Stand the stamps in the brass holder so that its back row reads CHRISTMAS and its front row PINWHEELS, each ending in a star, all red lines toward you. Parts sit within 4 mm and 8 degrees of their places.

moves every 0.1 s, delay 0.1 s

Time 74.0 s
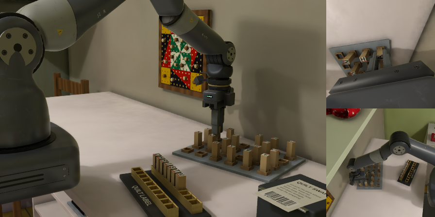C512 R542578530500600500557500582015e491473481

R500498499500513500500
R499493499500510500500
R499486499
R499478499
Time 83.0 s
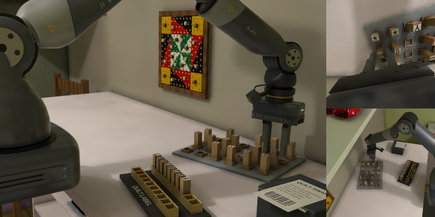C512 R569577474499600500424499565032e506466451

hold
hold
R500499500
hold
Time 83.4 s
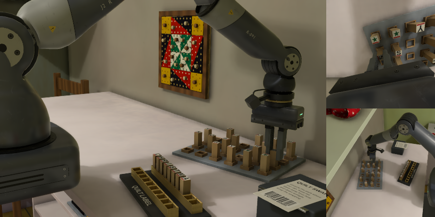C512 R569578474500600500424500565015e507467451

hold
R499499499
R499494499
R499487499
R500478500
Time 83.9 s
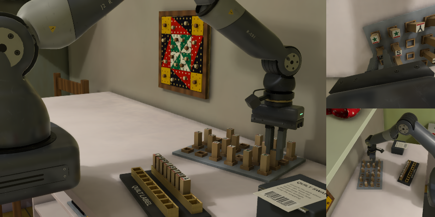C512 R569575474500600500424500565015e506465451

R499471499
R497470497500503500500
R493474493500507501500
R488482488500514501500
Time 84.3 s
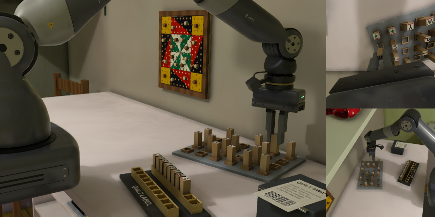C512 R568565474500600500426500567015e502458449

R482490482500521500500
R475496476500528500500
R470499472500532500500
R467499469499534500500
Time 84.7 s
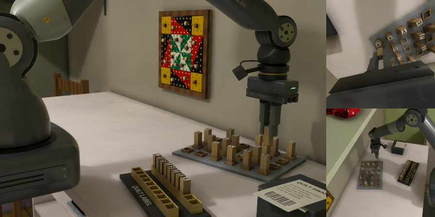C512 R560561465500600501453499589015e496449444

R465499467499535500500
R465499466500536500500
R465499466500536501500
R465500466500535501500
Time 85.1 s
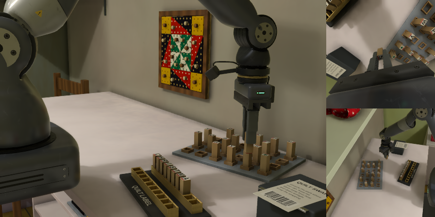C512 R545561451500600500504500600015e489440437

R465501467500535500500
R465502467500535500500
R465502467500536500500
R467503468500535501500
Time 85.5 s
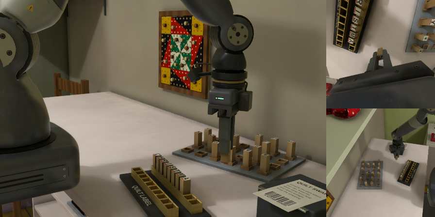C512 R528562435500600501560499580015e482433429

R469504470500534501500
R473504474499530500500
R478503480499524500500
R485502486500517500500
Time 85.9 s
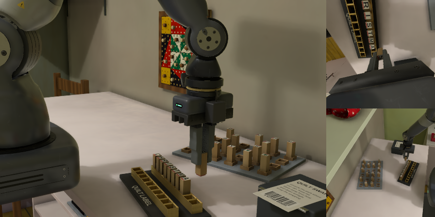C512 R517564425500600500587500550015e478431424

R491501491500511500500
hold
hold
R500500500
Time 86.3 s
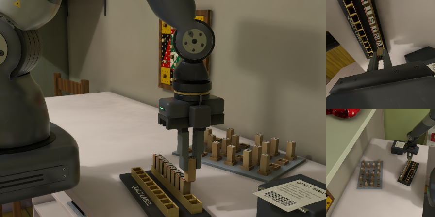C512 R514564422500600500593500537015e477430422

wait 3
R500500500
hold
hold
R500506500
R500513499
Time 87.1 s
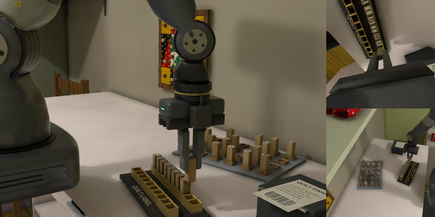C512 R514566422500600500593500537015e478431422

R500517499
R500517499
R499513500
R499510500
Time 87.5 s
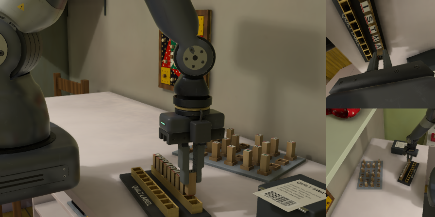C512 R515572422500600500593500537015e484435422

R499508500
R500508500
R500508500
R499507500
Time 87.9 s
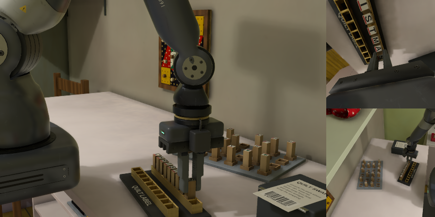C512 R515576422500600500593500537015e488438422

hold
hold
hold
R500501500500501500517
hold
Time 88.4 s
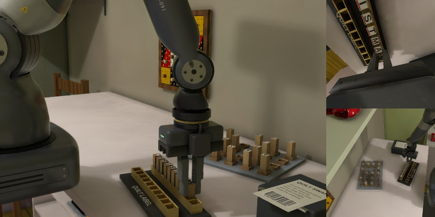C512 R514577422500600500593500537015e489438422

R500500500
hold
R499496499
R499490499
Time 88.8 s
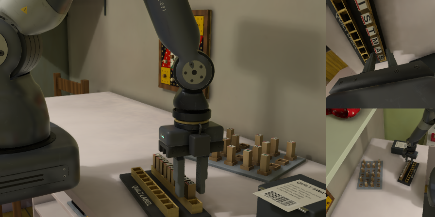C512 R514577422500600500593500537032e488438422

R501484501500499500500
R504479504
R509481509500497500500
R516488515500495500500
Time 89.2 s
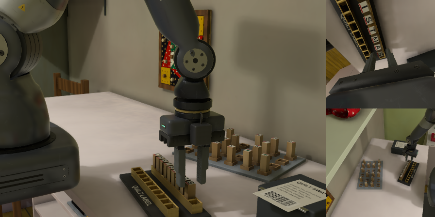C512 R516569424500600500592500539032e482433423

R524496523500493500500
R531499530500491501500
R536500534500489500500
R539500537501489500500
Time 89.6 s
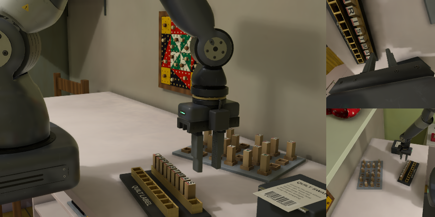C512 R527568434499600500587501549032e486437430

R540500539501489500500
R540500539500489500500
R540500537500489499500
R539500536500489499500
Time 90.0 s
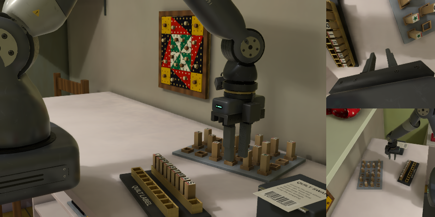C512 R547568452499600500577501564032e494445439

R535501533501490500500
R528501527501492500500
R520500519500494499500
R512499512500495499500
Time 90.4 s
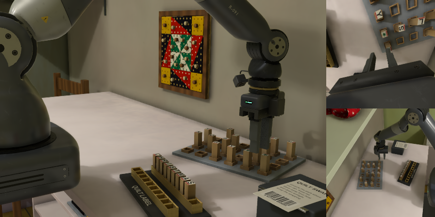C512 R560568464499600500568501573032e500454445

R506499506
hold
hold
hold
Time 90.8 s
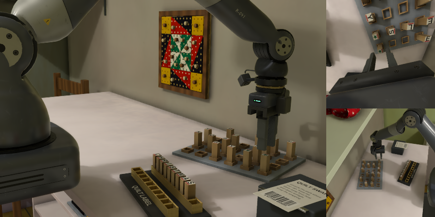C512 R561568466500600500566500575032e500455446

hold
hold
R499499499
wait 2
R499505498
R499512498
R499517498
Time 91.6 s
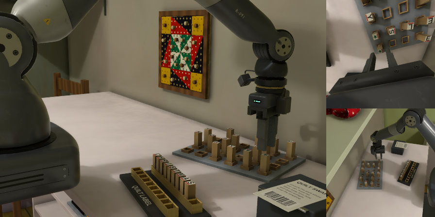C512 R561570466500600500566500575032e501456446

R499517499
R499514500
R499509500500500500468
hold
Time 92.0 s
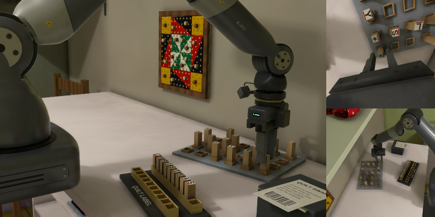C512 R561577466500600500566500575032e504460447

hold
hold
R499500499
hold
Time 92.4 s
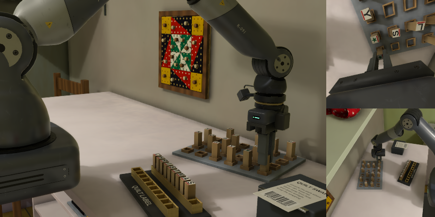C512 R561578466500600500566500575015e504460447

R499499499
R500494499
R500487500
R499478500
R499471499500499500500
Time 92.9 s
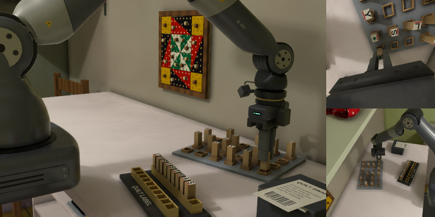C512 R561573466500600500566500575015e502457446

R498470497500496500500
R496474495500493500500
R491483491500486500500
R487491487500478500500
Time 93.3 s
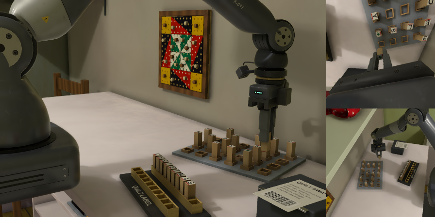C512 R559562463500600500553500585015e497450444

R483496482500471500500
R481499479500467500500
R479499476500464500500
R478499476500464500500
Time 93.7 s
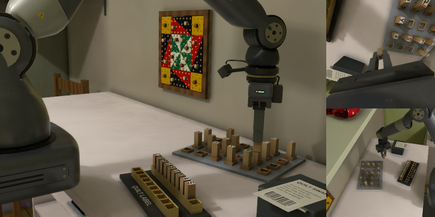C512 R552561455500600500513500599015e493444440

R477499475500463500500
R477499475499463500500
R477499475499463500500
R477500475500463500500
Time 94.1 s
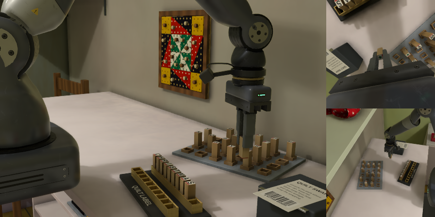C512 R541561443501600500453500588015e488439434

R478500475500463500500
R478499476500464500500
R477500476500463501500
R477501475500463500500
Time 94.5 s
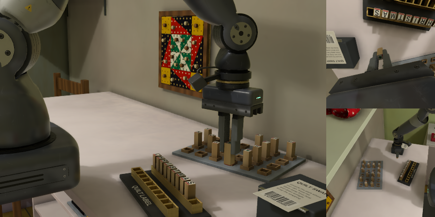C512 R532561434500600501418500557015e483434429

R478502475499463500500
R478502475499463500500
R478503477500464500500
R479504478500464500500
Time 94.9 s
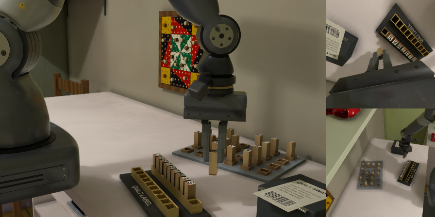C512 R523563424500600501400500506015e480432423

R482504481500469501500
R486503485500474501500
R491502490500482500500
R495501494499489499500
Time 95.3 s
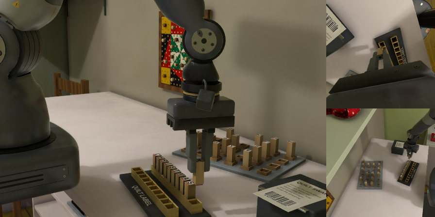C512 R517564417500600501405500468015e478431420

R497500497499494500500
R498500499500498500500
hold
hold
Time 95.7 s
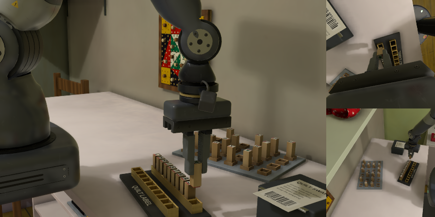C512 R516564416500600500407500463015e478431419

hold
hold
R500500501
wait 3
R500506501
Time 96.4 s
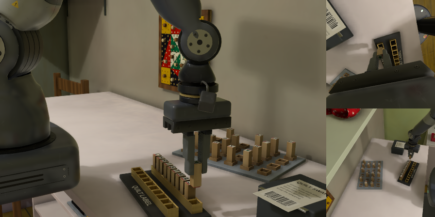C512 R516565417500600500407500463015e478431419

R500513501
R500517501
R499517501
R499514500
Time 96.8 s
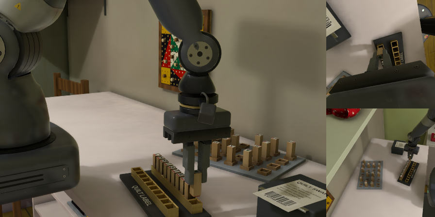C512 R516571417500600500407500463015e484435419

R500509500
R500508500
R500508500
R500508500
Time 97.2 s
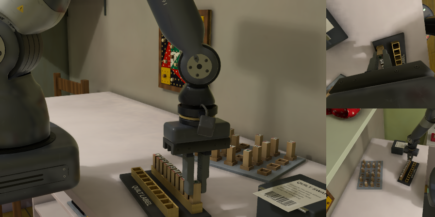C512 R516575417500600500407500463015e488437419

R500506500
R500504500
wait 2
R500500500
hold
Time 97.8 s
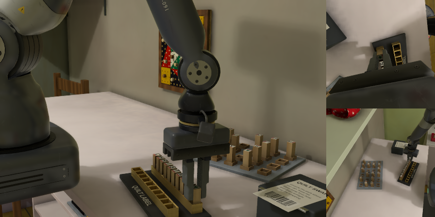C512 R516577417500600500407500463015e489439419

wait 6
R500500500500500500517
hold
hold
hold
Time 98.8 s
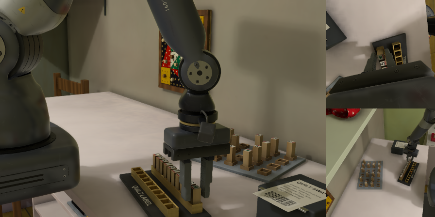C512 R517577417500600500407500463032e489439419

R499498500
R499493500
R499488501
R501482504500502500500
